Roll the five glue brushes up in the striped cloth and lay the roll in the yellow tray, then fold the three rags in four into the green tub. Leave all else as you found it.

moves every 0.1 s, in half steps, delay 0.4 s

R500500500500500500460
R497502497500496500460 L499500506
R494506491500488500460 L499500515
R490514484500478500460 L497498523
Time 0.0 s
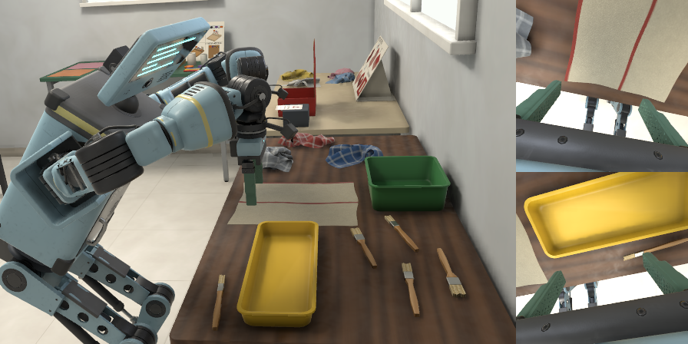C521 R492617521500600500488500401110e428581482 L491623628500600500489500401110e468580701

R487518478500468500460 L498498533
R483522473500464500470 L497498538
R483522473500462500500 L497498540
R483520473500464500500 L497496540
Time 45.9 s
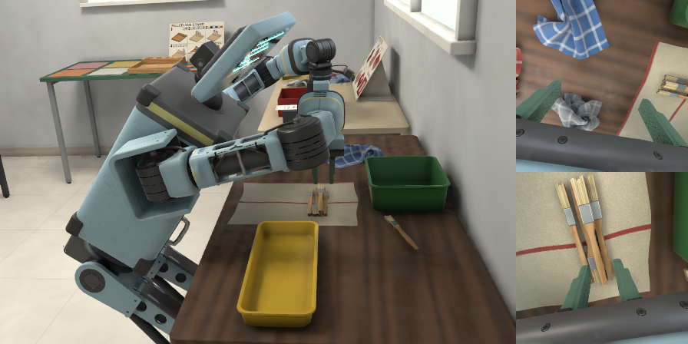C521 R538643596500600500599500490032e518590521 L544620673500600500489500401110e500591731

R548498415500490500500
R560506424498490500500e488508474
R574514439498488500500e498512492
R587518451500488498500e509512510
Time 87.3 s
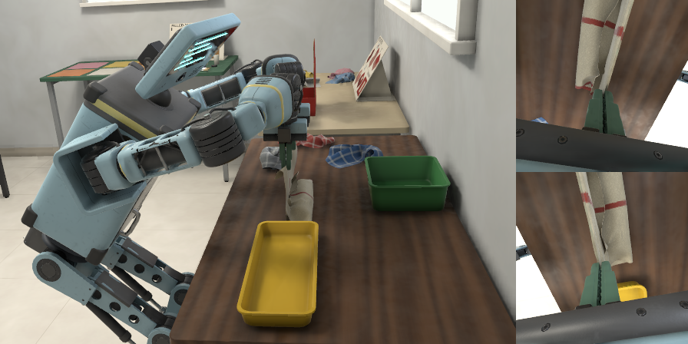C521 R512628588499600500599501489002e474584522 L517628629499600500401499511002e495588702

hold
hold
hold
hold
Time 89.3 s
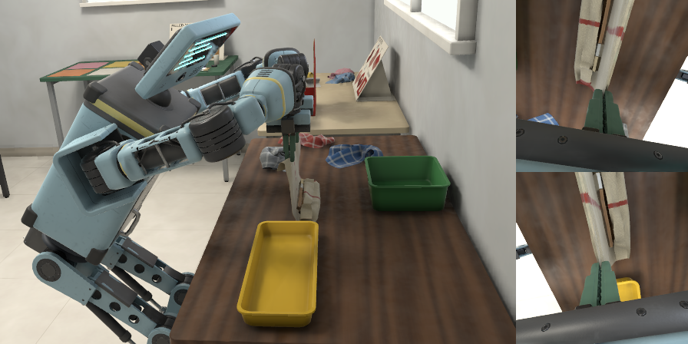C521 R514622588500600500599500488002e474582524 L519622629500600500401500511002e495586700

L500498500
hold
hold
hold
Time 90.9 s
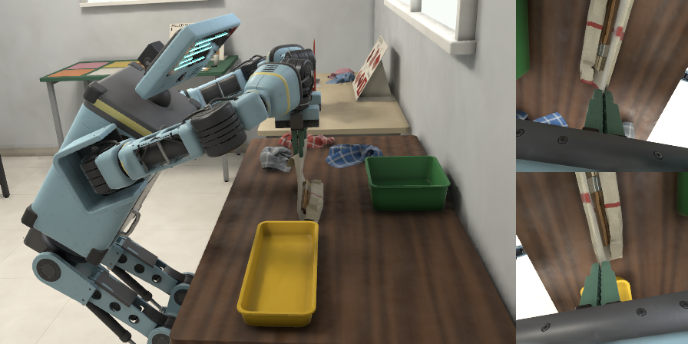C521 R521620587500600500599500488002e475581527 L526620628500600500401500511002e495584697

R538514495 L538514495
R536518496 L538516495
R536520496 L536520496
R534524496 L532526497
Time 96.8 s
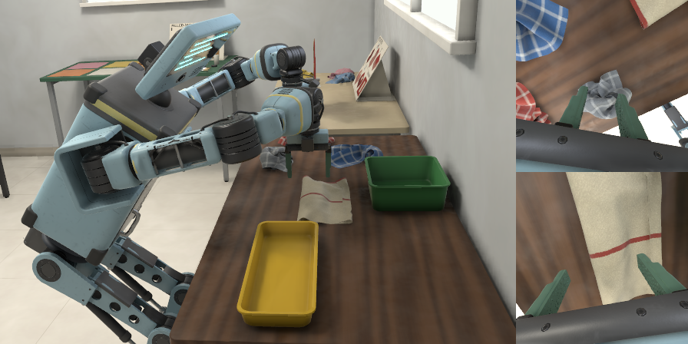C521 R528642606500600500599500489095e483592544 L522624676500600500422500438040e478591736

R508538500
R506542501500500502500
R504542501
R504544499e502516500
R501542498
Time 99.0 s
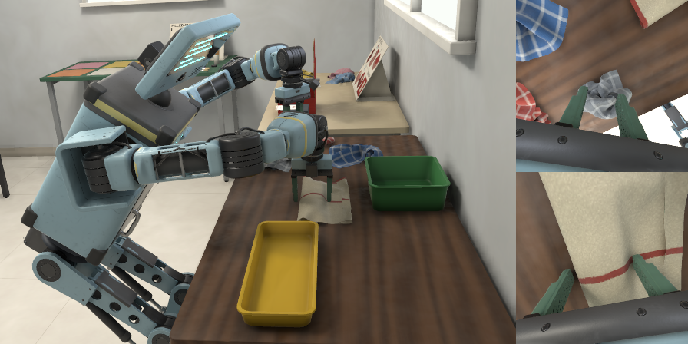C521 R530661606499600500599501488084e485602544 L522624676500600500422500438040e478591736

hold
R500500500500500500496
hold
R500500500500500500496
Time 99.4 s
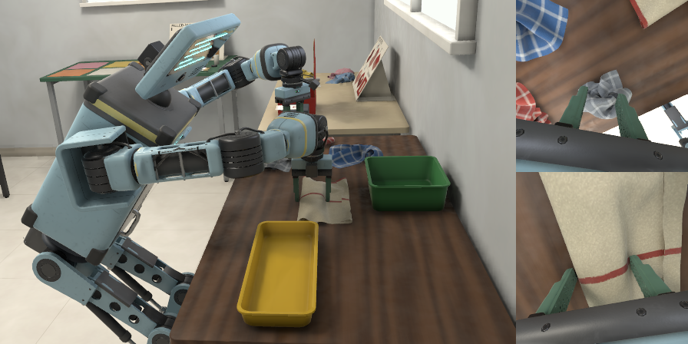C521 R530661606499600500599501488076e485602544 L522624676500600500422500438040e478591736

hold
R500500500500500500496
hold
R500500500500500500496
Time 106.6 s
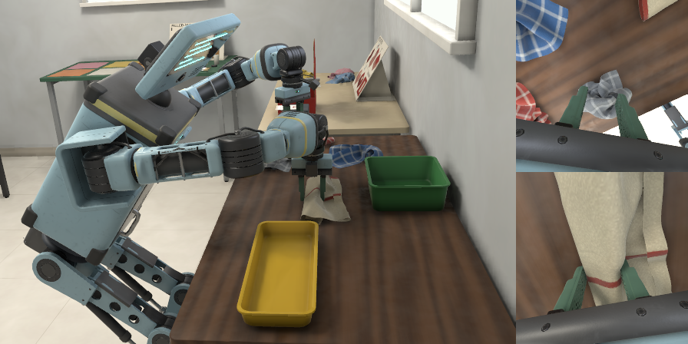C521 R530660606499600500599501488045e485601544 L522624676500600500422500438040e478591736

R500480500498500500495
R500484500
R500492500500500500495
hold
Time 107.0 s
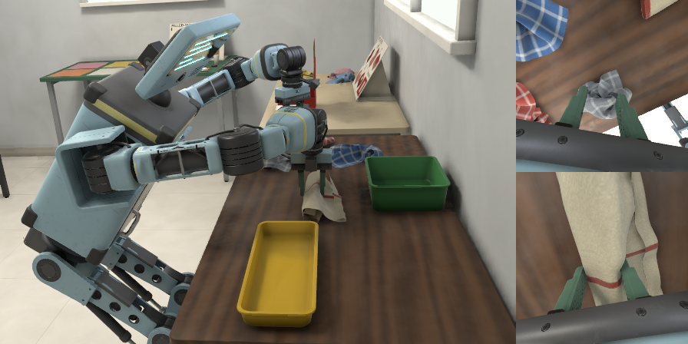C521 R530656606500600500599500488040e484599544 L522624676500600500422500438040e478591736

R500502500500500500495
R500500500
R500500500500500500495
hold
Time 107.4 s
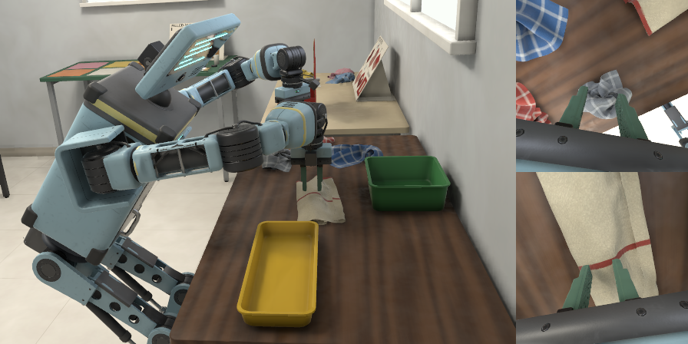C521 R530652606500600500599500488030e484598545 L522624676500600500422500438040e478591736

R500500500500500500495
hold
R500500500500500500495
hold
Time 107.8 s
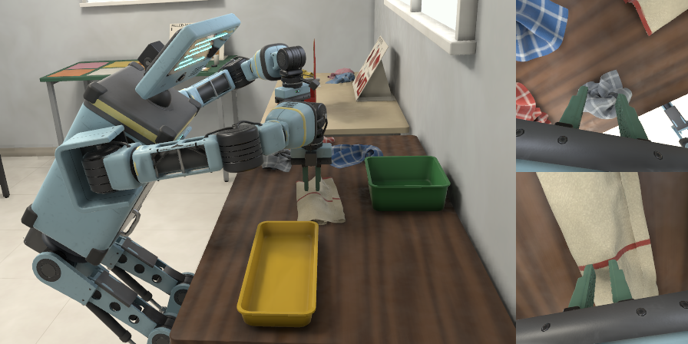C521 R530653606500600500599500488020e484598544 L522624676500600500422500438040e478591736

R500500500500500500497
hold
R500500500500500500497
R500498498500502500531 L504502493500496500496
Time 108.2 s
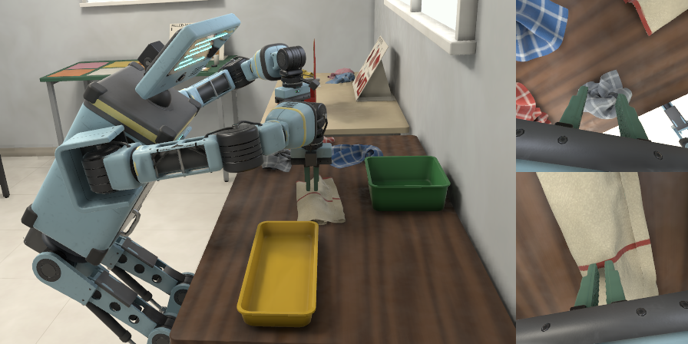C521 R530653606500600500599500488010e484598544 L522624676500600500422500438040e478591736

R501494494500504500500 L513508476500488500500
R502490489500506500500 L523516458500480500500
R501488485500510500500 L533522441500472500500
R500486484500512500500 L539524431500466500500
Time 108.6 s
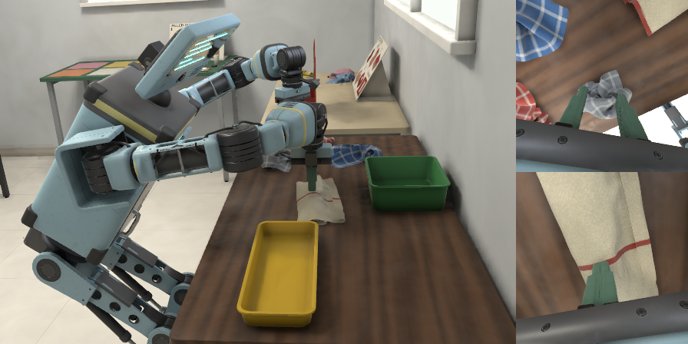C521 R530653606500600500599500488000e484598544 L522624676500600500422500438040e478591736

R502484481500512500500 L540524427500462500500
R504486481500512500500 L539526429500462498500e536496434
R507490478500510500500 L539528431500464498500e530496435
R509492477500514500500 L533524439500470498500
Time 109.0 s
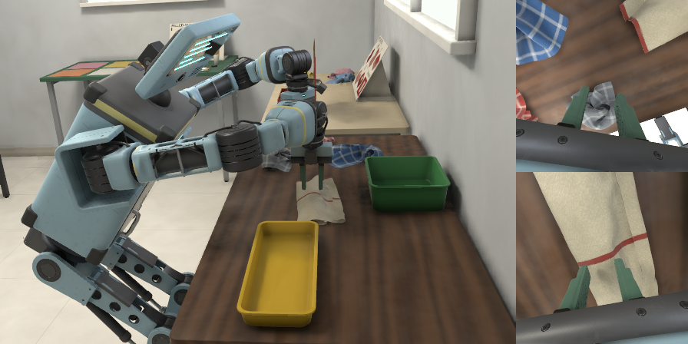C521 R530651604500600500599500483036e484597543 L526627667500600500431500427036e483590729

R509494479500524502500 L523522451500478500500
R508496484500530500500 L517516467498486500500
R507500488500534500500 L511514479500490500500
R507500488500536500500e499494494 L510512481500492498500
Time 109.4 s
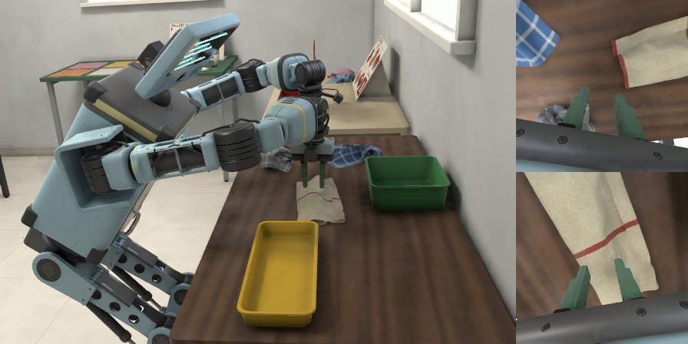C521 R531648600500600500597500475036e483595540 L535633652500600500454500411036e491590715

R509500486500536500500e497492495 L508512482500494498500
R510500483500536500500e499496494 L508512484500494500500
R511502485500536500500e499500494 L508512482500492500500
R511504485500536500500e499500494 L506514482500494500500
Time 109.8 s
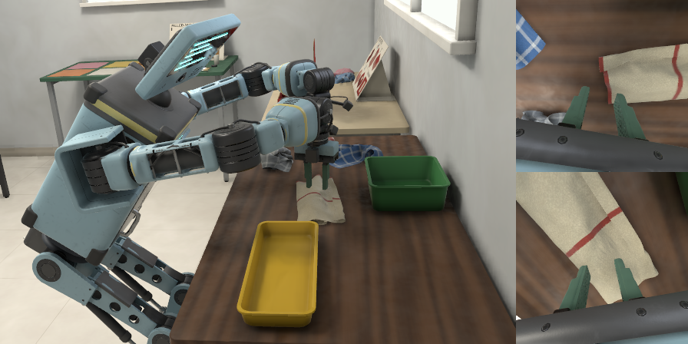C521 R533647596500600500589500455036e483595538 L539637644499600500466500406036e495591706

R510504483500536500500e499500496 L507514484500494500500
R510504483500536500500e499500494 L506514482500494500500
R512502483500536500500 L508512482500494500500
R513502485500536500500 L508512484500492498500
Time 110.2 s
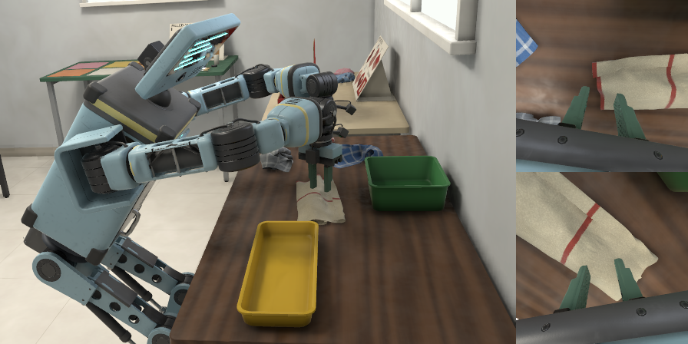C521 R535647593500600500574500433036e482594537 L541639640500600500471500404036e496592702

R513504485500536500500 L506514482500492498500
R512504483500536500500 L506514482500494500500
R512504483500536500500 L506514482500494500500
R512504483500536500500 L506514482500494500500
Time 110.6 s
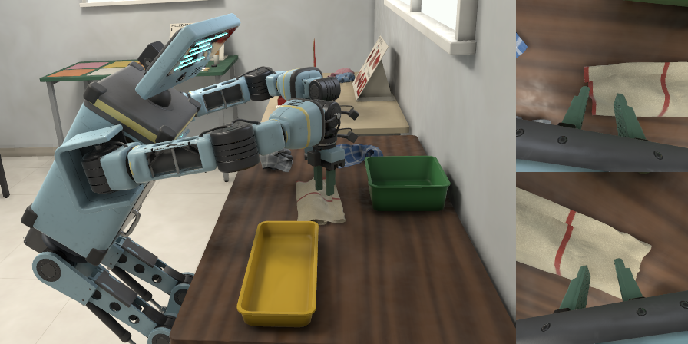C521 R537648589500600500553500415036e482594536 L542642636500600500476500403036e497594699

R510504483500534500500e502496500 L508512484500494500500
R510502483500536500500e500494500 L508512484500492500500
R512502483500536500500e500496498 L507514484500492500500
R511504485500532500500 L505514485500494500500
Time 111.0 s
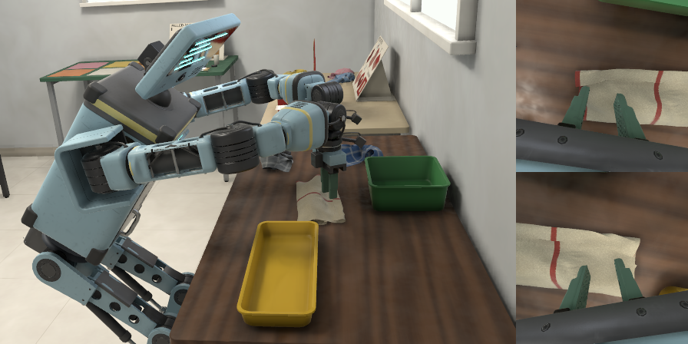C521 R540649586500600500528500404036e482595535 L544645632500600500481500402036e498595695

R508504490500524500500 L505510486500496500500
R504502493500516500500 L504504493
L501502498
R502500500
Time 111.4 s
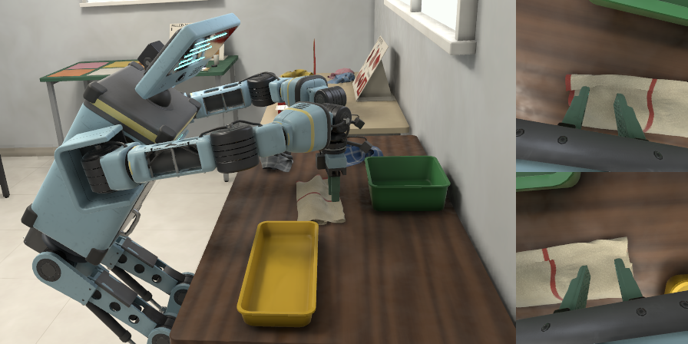C521 R543649582500600500501500400036e482595535 L546648629500600500486500401036e499597691

hold
hold
R500506502500496500500 L500506502500496500500
R503514505500492500500 L499514506500492500500
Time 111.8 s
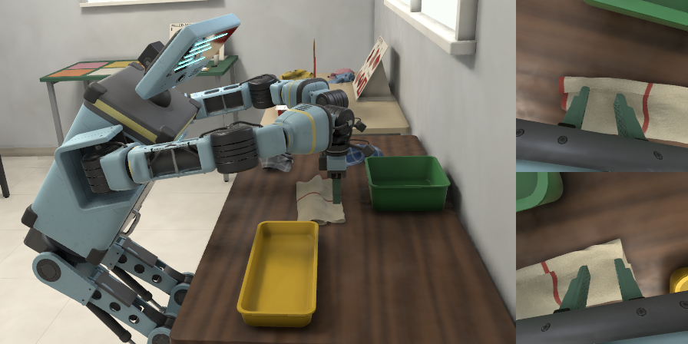C521 R544650581500600500488500401036e482595535 L546650627500600500488500401036e500598688

R506522509500488500500 L500522510500488500500
R509528510500486500500 L503528512500486498500
R506532509500490500500 L502532510500490498500
R503534505500494500500 L499530506498494500500
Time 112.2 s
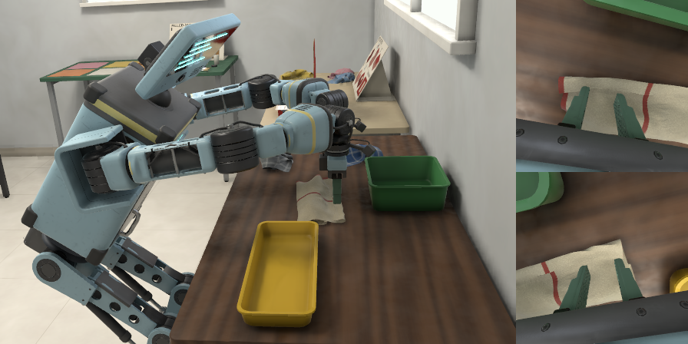C521 R544650581500600500489500401036e482595535 L546650627500600500489500401036e500598689

R502526501 L499524502e501508504
R502520500 L500518500500498500500e500502500
R500510500 L500510500
hold
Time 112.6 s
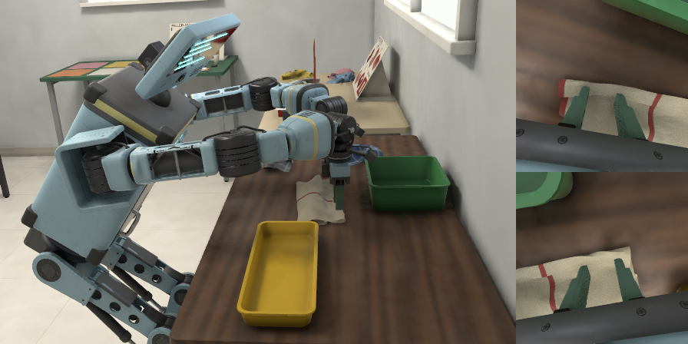C521 R545656583500600500498500400036e483599537 L547656629501600500498500400036e500601691

hold
hold
L500502500
R500504500 L500504500
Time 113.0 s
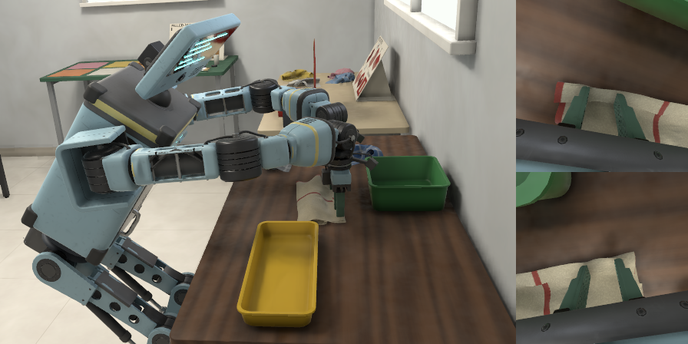C521 R546660583500600500499500400036e483601538 L546660629500600500499500400036e500602692

R500506500 L500506500
R500508500 L500506500
R500508500 L500508500
R500508500 L500508500
R500506500
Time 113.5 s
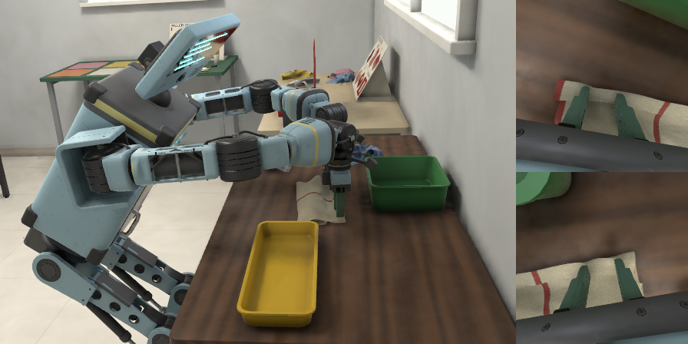C521 R546661583500600500499500400036e483602538 L546660629500600500499500400036e500602692

hold
hold
hold
R500506500500500500493 L500506500500500500493
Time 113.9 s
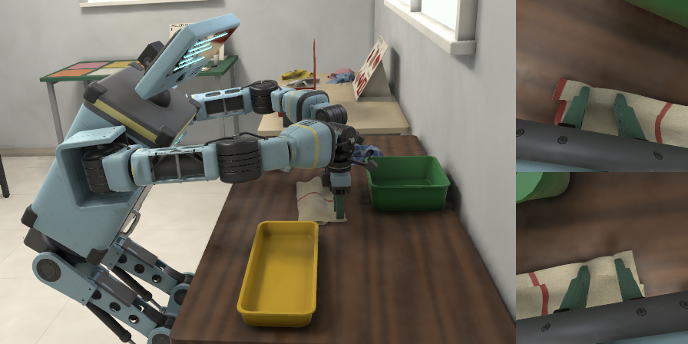C521 R546662583500600500499500400036e484602538 L546661629500600500499500400036e500603692

R500506502 L501506498
R501508504 L501508496500500500493
R502508508500500502493 L501508494
R500508508 L501508494502500501493
R500508508500500500493 L500508492
R499508506 L501508494500500500494
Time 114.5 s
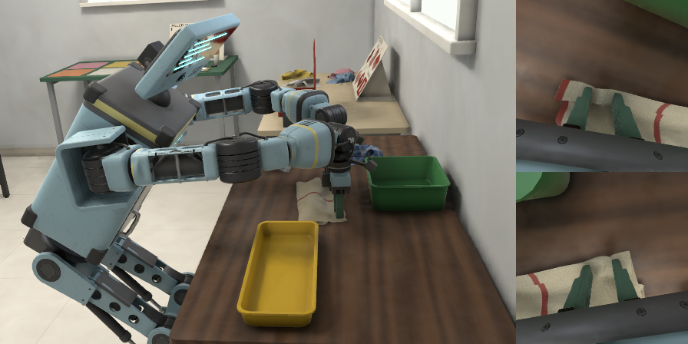C521 R546662583500600500499500400029e484602538 L546661629501600499500499400029e500603692

R501508504500500500494
L500506500500500500497
R500508500500500502497
L502506501500500500497
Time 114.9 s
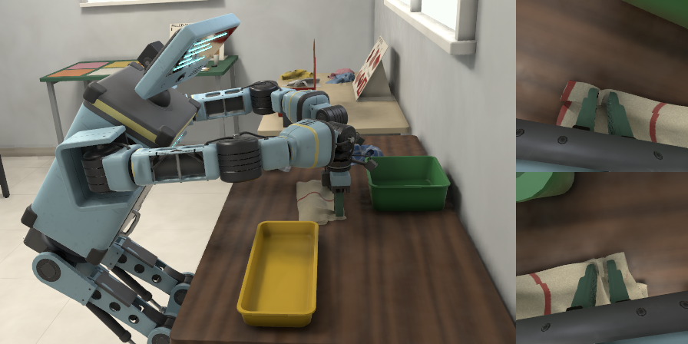C521 R546662584500600500499500400015e484602539 L546661628500600500499500400015e500603690

R501508498500500500497
hold
hold
R500498498 L500498502502500501497
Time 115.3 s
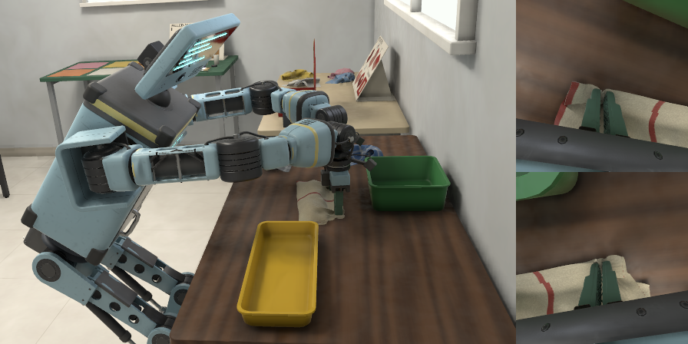C521 R546662585500600500499500400003e484602539 L546661627501600500500500400007e500603690

R500488498 L500488500
R499472496500500500504 L500472498
R495460497 L496458499500502500504
R494454499 L494456499
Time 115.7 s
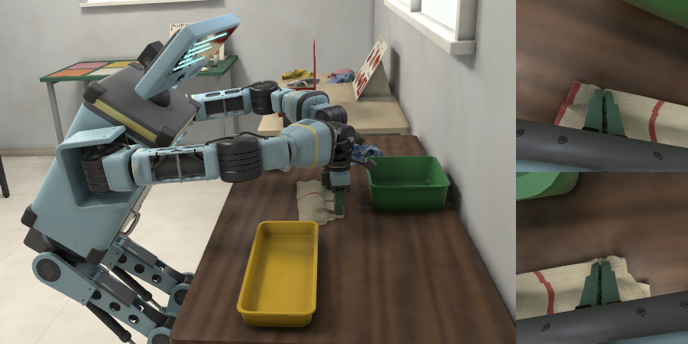C521 R546662585500600500499500400002e484603539 L546661627501600499499499400003e500603690

R492456500 L492458502
R487460499499500502500 L488460503
R482462500 L482460502
R478462501e491474488 L476460502e496474511
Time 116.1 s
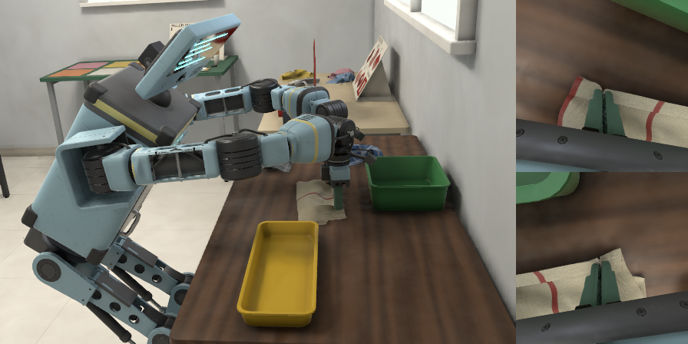C521 R545657585500600500499500400002e483600538 L546656627500600500499500400002e500601689

R474464502500500500500e490472484 L474464502e494472510
R472466503 L472468505
R470470503 L470470505500500502500
R468470503 L470470505
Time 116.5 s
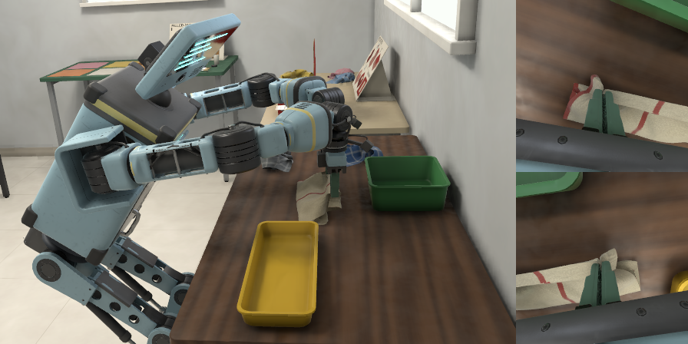C521 R542648585499600500499500400002e482596537 L543647627500600500498500400002e499596691

R464474504 L466476504
R462478505 L462476505
R462478505 L462476505
R464478504 L462478505
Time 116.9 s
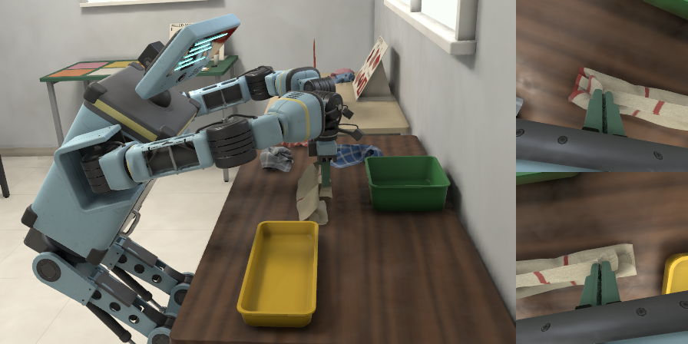C521 R537640585500600500499500400002e480590533 L537639628500600500498500400002e498591694

R464478504e489480486 L462478505
R464476504 L464474504
R468470503 L470470503
R478464501 L480466503
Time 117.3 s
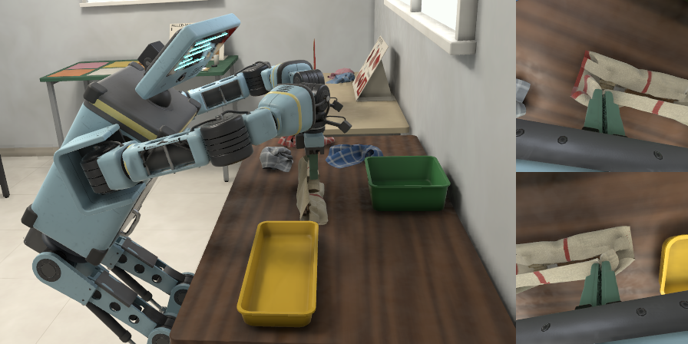C521 R529635586500600500499500400002e478587529 L529634629500600500498500400002e496589698

R490462500 L490462500e492476500
R498466500 L496466501
R500476500 L498476500
R500486500 L500488500
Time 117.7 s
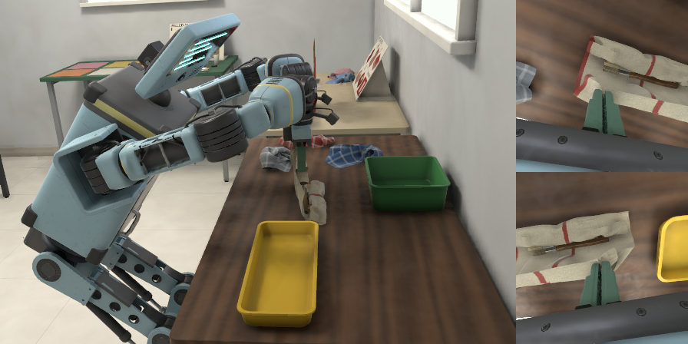C521 R521629587500600500499500400002e476583526 L522629630500600500498500400002e495586701

hold
hold
hold
hold
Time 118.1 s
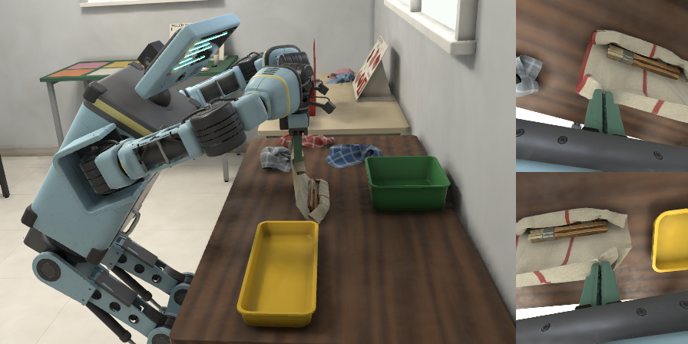C521 R520622587499600500499500400002e475580526 L520622630499600500498500400002e493582701

hold
hold
hold
hold
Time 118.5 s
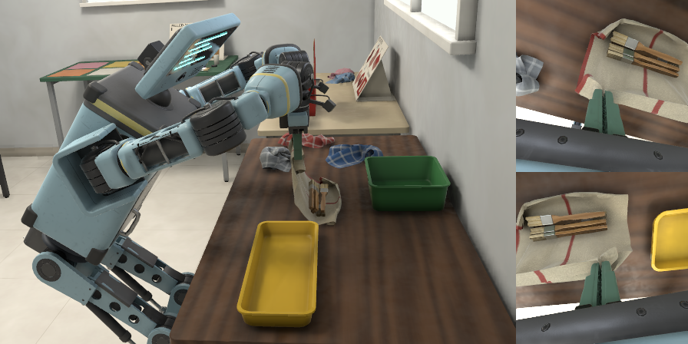C521 R520622587500600500499500400002e475580527 L520621630499600500498500400002e493582701

hold
hold
R492502500500500498500 L494500501500500498500
R484504502499502494500 L488502503499502494500
